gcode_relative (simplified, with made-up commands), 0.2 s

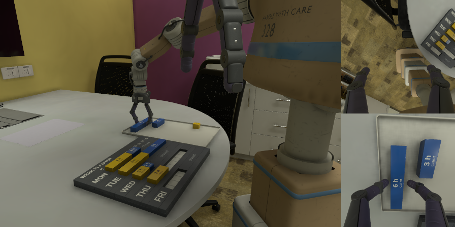R 369 -607 31, 0 0 -100, -79 62 0, 41, tips 0 -29 146, 0 28 146. L 359 197 369, 0 0 -100, 0 -100 0, 126, tips 0 75 146, 0 -74 147. Base. Camera 454 455 399, -20 -93 -30, -98 21 -1

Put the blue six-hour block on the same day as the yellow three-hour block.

T1 G91 G1 X0.0 Y-0.3 Z-2.0 A0.0 B0.0 C0.0 S40.9
